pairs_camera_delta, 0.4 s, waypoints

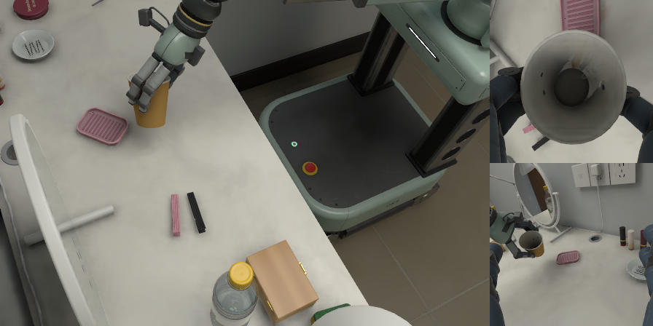R -224 -466 925, -30 84 -45, -95 -20 25, 126, tips 0 -75 146, 12 74 147, -12 74 147. L -166 -119 879, -51 67 54, 37 -40 84, 54, tips 0 38 146, 12 -34 147, -12 -33 147. Camera 1566, 9 -51 -85

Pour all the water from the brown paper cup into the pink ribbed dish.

R: position x=+0 y=+0 z=+0 rotation rx=+0.0 ry=+0.0 rz=+0.0 | L: position x=+39 y=-2 z=+17 rotation rx=+19.7 ry=-5.8 rz=-1.9 grip=-14 thumb thumb_x=+0 thumb_y=-2 thumb_z=+0 index index_x=+0 index_y=+2 index_z=+0 middle middle_x=+0 middle_y=+1 middle_z=+0
